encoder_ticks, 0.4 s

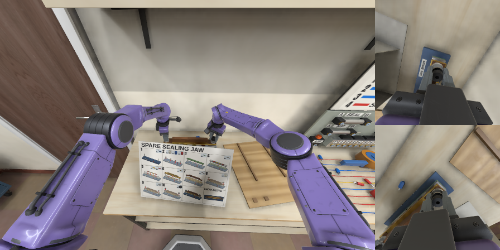R joints 93 12 63 48 85 86 -140, 649 -137 102, 0 0 -100, -54 -84 0, 26. L joints 109 -5 7 52 12 -67 127, 644 164 102, 0 0 -100, 99 14 0, 25. Torso joints 805. Base. Camera 133 4 706, 72 3 -69, 5 -100 0
3103,2187,2763,2592,3018,3029,451,26,3292,1987,2131,2644,2186,1285,3492,25,805,0,0,2048

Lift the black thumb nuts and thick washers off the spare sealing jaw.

3108,2189,2763,2595,3018,3033,451,16,3298,1989,2131,2650,2187,1285,3492,16,805,0,0,2048
